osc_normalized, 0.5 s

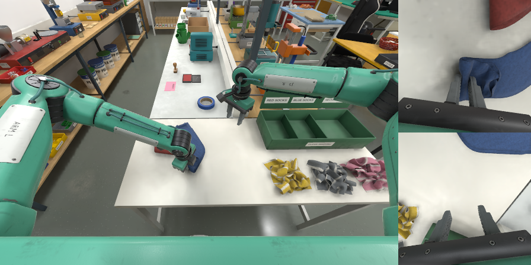R 618 -155 175, 0 0 -100, 77 64 0, 50. L 475 53 18, 12 -6 -99, 89 -44 14, 15. Base. Head 0 49. Camera 134 -1 637, 66 0 -75, 0 -100 0

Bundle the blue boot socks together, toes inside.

[0.000, 0.000, 0.000, 0.000, 0.000, 0.000, 0.08, 0.031, -0.017, 0.005, 0.009, 0.001, 0.000, 0.88, 0.000, 0.000, 0.000, 0.000, 0.000]
